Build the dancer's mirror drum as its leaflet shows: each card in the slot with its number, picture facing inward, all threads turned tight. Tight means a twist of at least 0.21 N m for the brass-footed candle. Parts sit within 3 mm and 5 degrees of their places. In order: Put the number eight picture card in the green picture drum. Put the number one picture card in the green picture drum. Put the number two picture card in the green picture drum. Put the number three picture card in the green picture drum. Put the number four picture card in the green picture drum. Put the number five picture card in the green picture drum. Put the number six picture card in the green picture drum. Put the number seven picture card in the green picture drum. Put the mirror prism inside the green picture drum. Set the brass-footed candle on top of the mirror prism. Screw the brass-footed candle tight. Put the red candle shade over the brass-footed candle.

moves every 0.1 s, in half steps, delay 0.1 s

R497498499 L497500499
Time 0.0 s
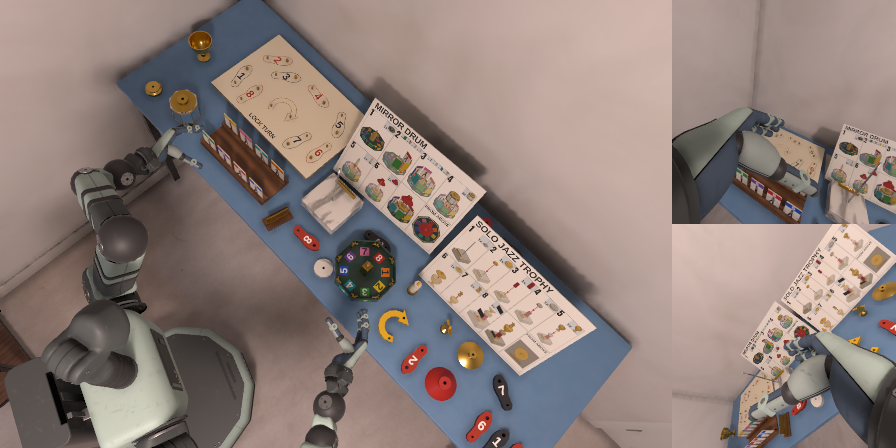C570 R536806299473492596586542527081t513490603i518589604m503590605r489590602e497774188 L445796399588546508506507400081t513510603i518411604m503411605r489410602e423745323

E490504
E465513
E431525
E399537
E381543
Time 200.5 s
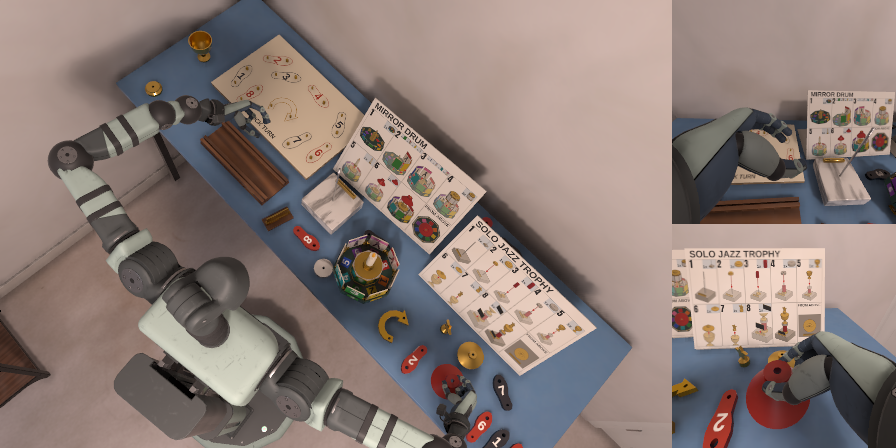C570 R615864268475567570594500534017t513518604i513558605m505537555r492534550e575777227 L480815426570561463453500412036t513485605i520436605m505436605r492466555e379777378

R458450591500468500500
R455456596500466500500
R455460599500466500500
R455458599500464500500r500501499
R454460598500466500500
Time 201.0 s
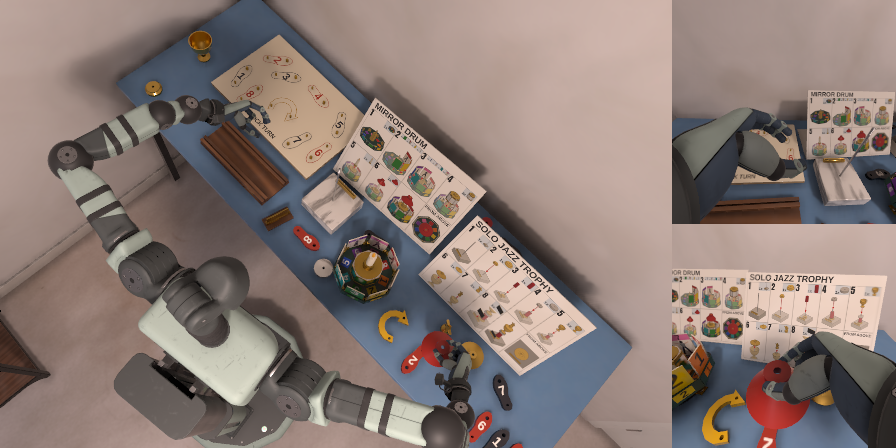C570 R604850290457567560582500558018t513518604i513558605m505538553r492535548e575763240 L480815426570561463453500412036t513485605i520436605m505436605r492466555e379777378

R454460601501466501500
R455460599501466501500
R456460598500466500500
R455460599500466500500
R454458601500466500500
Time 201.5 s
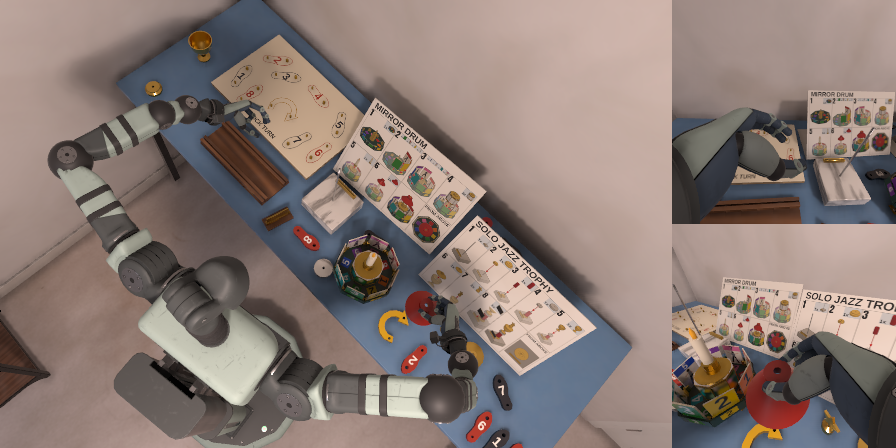C570 R592840316440567544560500580018t513518604i513558605m505538553r492536547e574756255 L480815426570561463453500412036t513485605i520436605m505436605r492466555e379778378

R454460598500466500500
R454460598501466499500
R454460598501466499500
R456462592500468500500
R473476558500480500500
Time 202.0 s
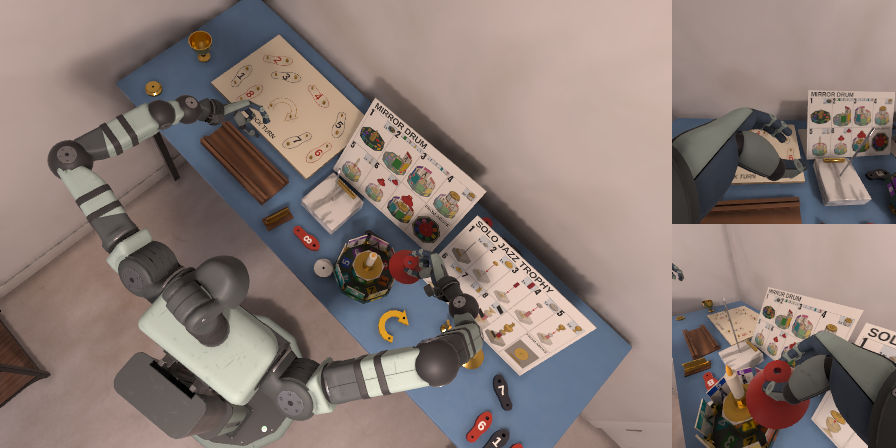C570 R580830342430567524532500595018t513518604i513558605m505538553r492536547e572755271 L480815426570561463453500412036t513485605i520436605m505436605r492466555e379778378

R489490520
hold
hold
L499498496
hold
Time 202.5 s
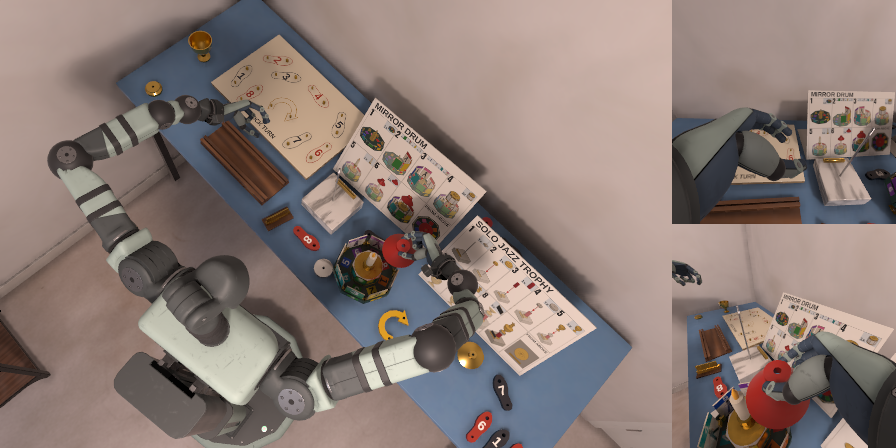C570 R576827350428567517523500597018t513518604i513558605m505538553r492536547e572756276 L480815426570561463453500412036t513485605i520436605m505436605r492466555e378778377

R501500499 L499500499500502500500
hold
hold
hold
R470488493
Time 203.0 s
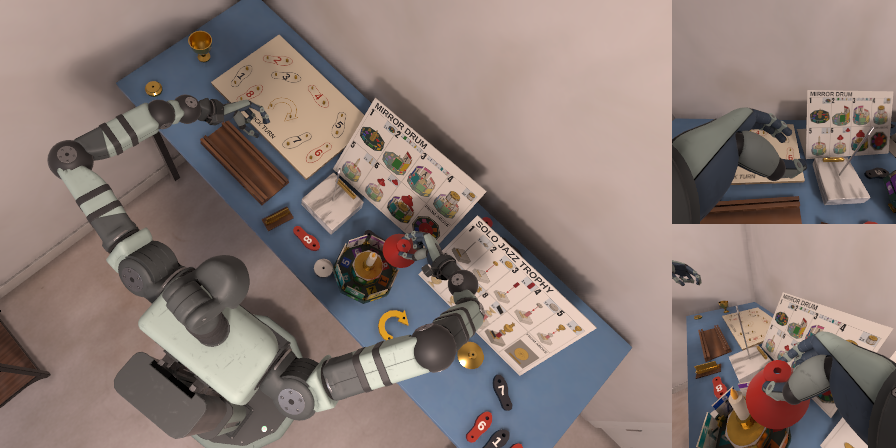C570 R576827350428567517523500597018t513518604i513558605m505538553r492536547e572757276 L480815426569561462452500412036t513485605i520436605m505436605r492466555e379778377

R441480492501500501500
R424482489
R425496488
R446520489
R470542493
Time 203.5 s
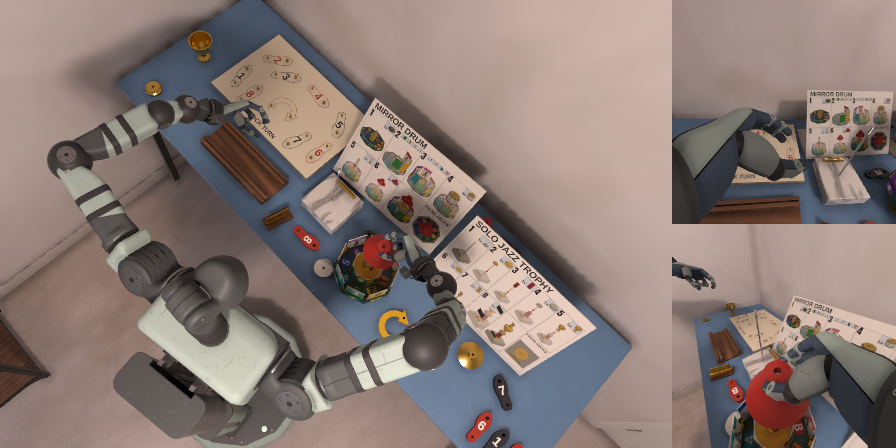C570 R561825348428567518524500597018t513518604i513558605m505538553r492536547e566748276 L479815426570561462453500412036t513485605i520436605m505436605r492466555e378778377

R490548496
R497542497
R500530497
R499524496
R499520496
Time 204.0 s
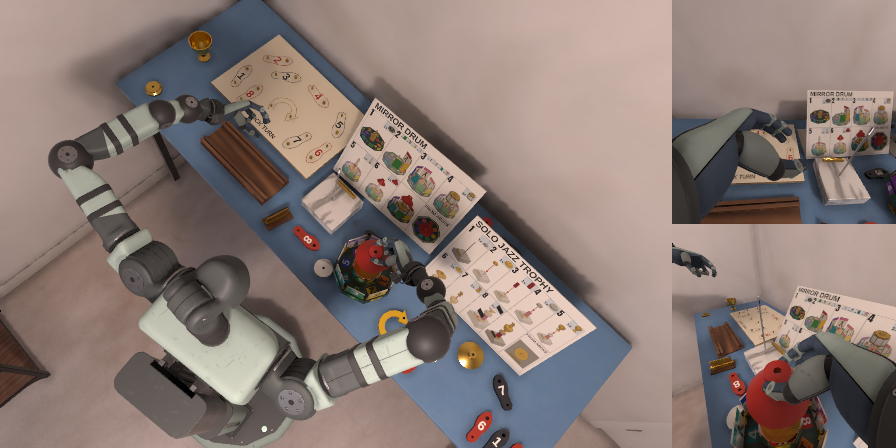C570 R559835348427567517523500597018t513518604i513558605m505538553r492536547e568752280 L480815426569561462453500412036t513485605i520436605m505436605r492466555e379778378

R500520497
R500522497
R500520497
R500512497
hold
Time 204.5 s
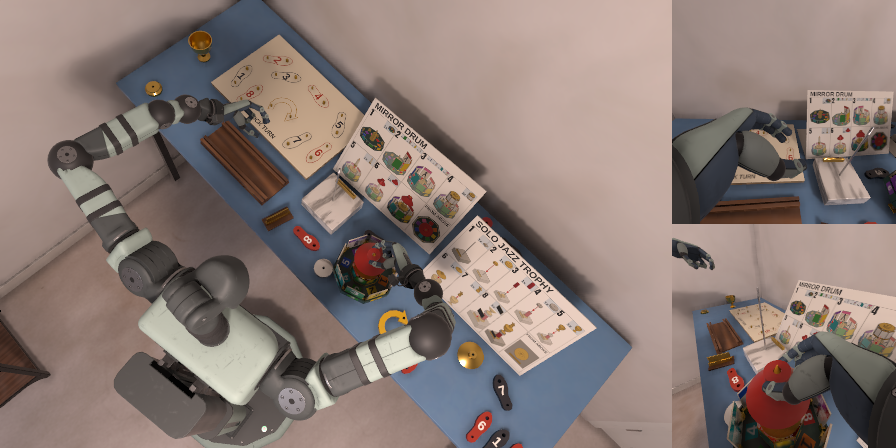C570 R559841348427566518523500597018t513518604i513558605m505538553r492536547e570757281 L480815426569561462453500412036t513485605i520436605m505436605r492466555e379778378

hold
R499502499500500500500
Rt500511498i501489498
Rt500504499i500496499
Rt499500500i500501500
Rt500499500
Ri500501500
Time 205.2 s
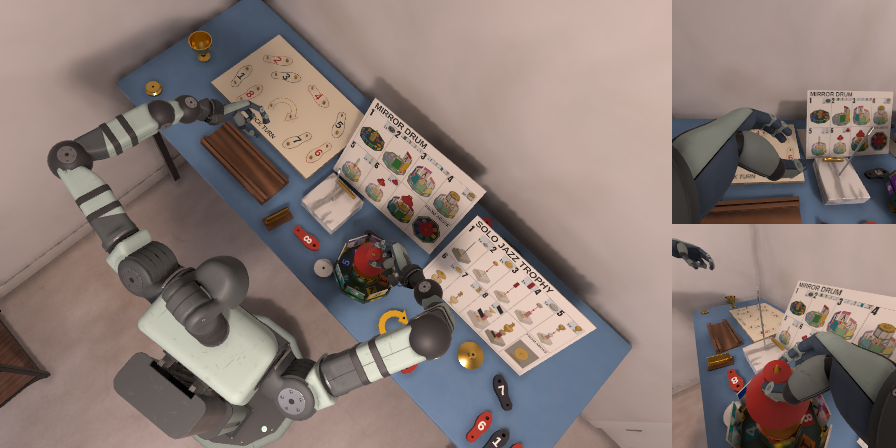C570 R559841348428567518523499597020t514516604i513559605m505538553r492536547e570757282 L479815426570561462453500412036t513485605i520436605m505436605r492466555e379778378

Rt500499500i500501500
Rt500497500i500503500
Rt499494500i500508500m500499503r500499502
Rt499491500i500511500m500499506r500498505
Ri500510500m500499506r500498506
Rm500500505r500499505
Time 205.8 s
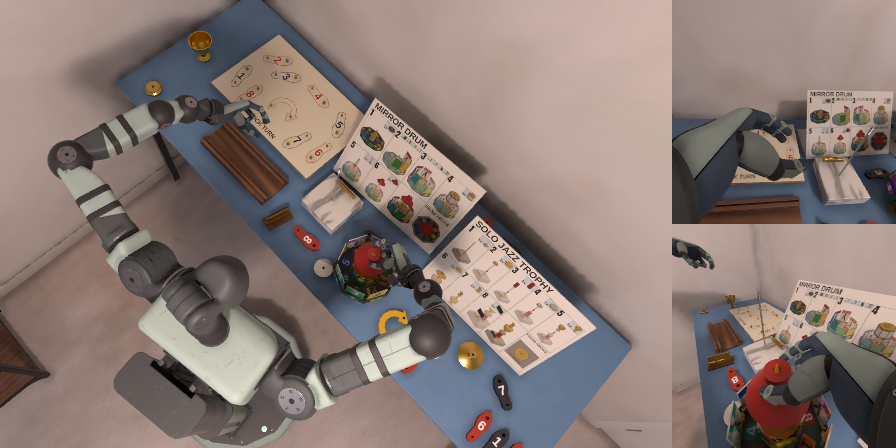C570 R559841348427567518523500597029t513510605i513567605m505537556r492535549e570757282 L479815426569561462453500412036t513485605i520436605m505436605r492466555e379778378

Ri500502500m500500504r500500504
R501498496
R511490494
R524476490
R545458483
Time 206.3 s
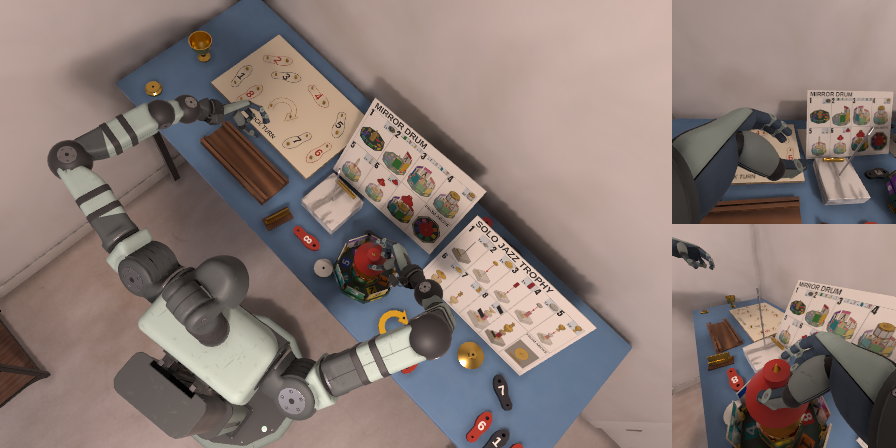C570 R560841347427567518523500597036t512506605i513573605m505536562r492534555e570757281 L479815426570561462453500412036t513485605i520436605m505436605r492466555e379778377

R566442476
R576440463
R579444452
R578450445
R571456446
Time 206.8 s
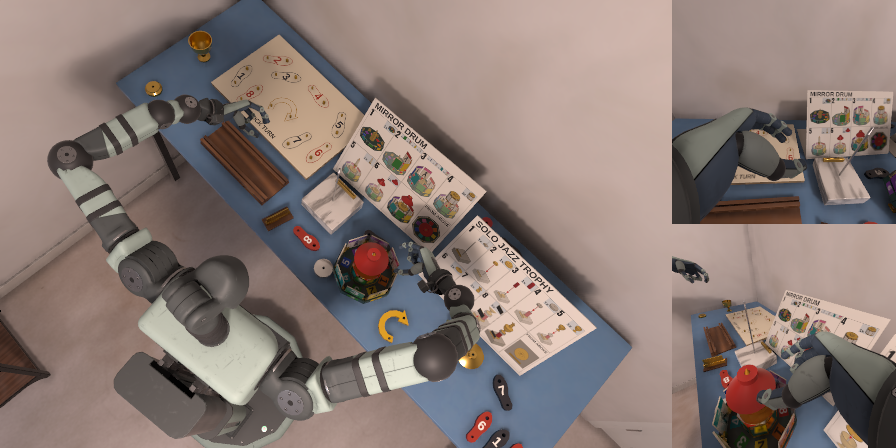C570 R576827340427567518523500597036t512506605i513573605m505537562r492534555e572754270 L479815426570561462453500412036t513485605i520436605m505436605r492466555e379778377

R544472465
R514488486
hold
hold
hold
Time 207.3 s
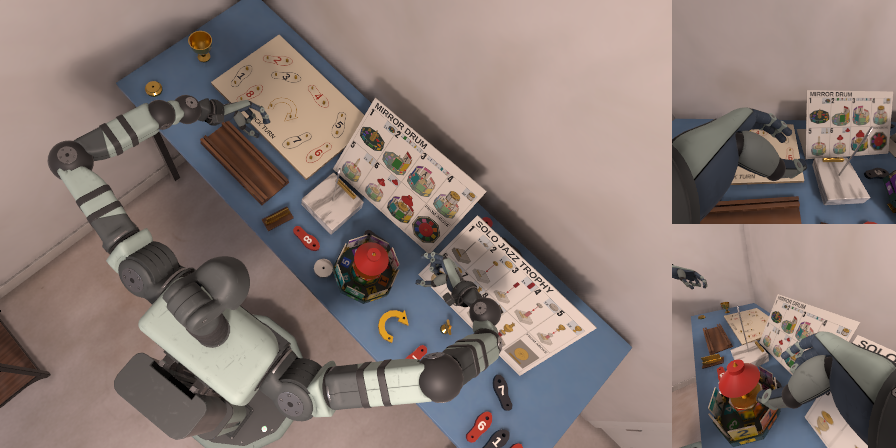C570 R586821333427566518523500597036t512506605i513573605m505537562r492534555e574756263 L480815426569561462453500412036t513485605i520436605m505436605r492466555e379778378

hold
hold
R497498497
hold
hold
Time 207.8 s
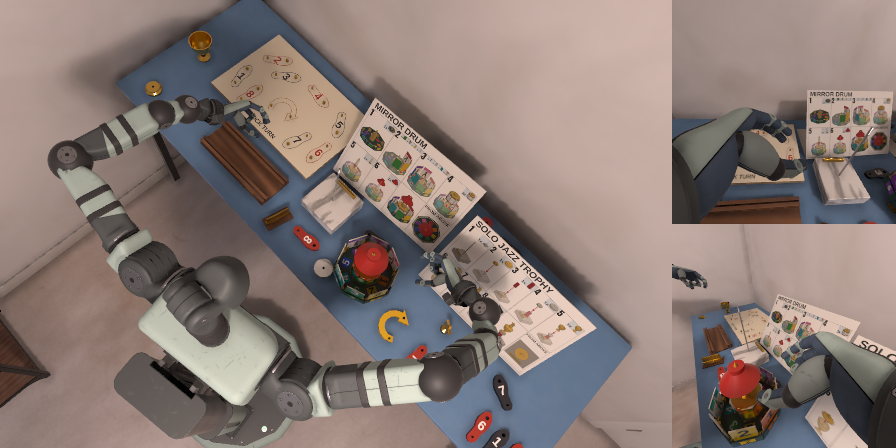C570 R586821333427566518523500597036t512506605i513573605m505537562r492534555e574756263 L480815426569561462453500412036t513485605i520436605m505436605r492466555e379778378

hold
hold
hold
hold
hold
